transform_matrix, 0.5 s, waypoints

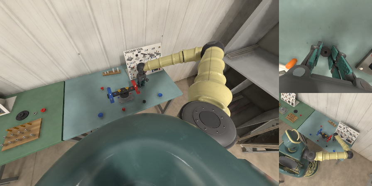R 622 -391 23, 0 0 -100, 1 100 0, 29. Base. Head -33 57. Camera 109 -39 802, 46 -30 -84, -54 -84 0
matrix: -1.000 0.005 0.001 0.622 0.005 1.000 0.000 -0.391 -0.001 0.000 -1.000 0.023; gripper: 0.029
base: 0.000 0.000 0.000
head: -0.573 0.988

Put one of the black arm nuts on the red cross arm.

matrix: -0.830 -0.558 0.001 0.614 -0.558 0.830 0.001 -0.370 -0.002 0.001 -1.000 0.174; gripper: 0.019
head: -0.572 0.988
